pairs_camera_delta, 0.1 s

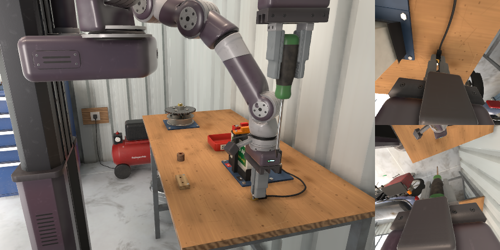R 162 -90 435, 1 95 31, 100 -4 9, 30. L 183 169 677, 1 95 31, 18 30 -94, 10. Base. Camera 395, -1 -95 -31

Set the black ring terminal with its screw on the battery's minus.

R: position x=+0 y=+0 z=+0 grip=-30 | L: position x=-1 y=+0 z=+0 grip=+6 | base forward=+0 left=+0 turn_left=+0.0
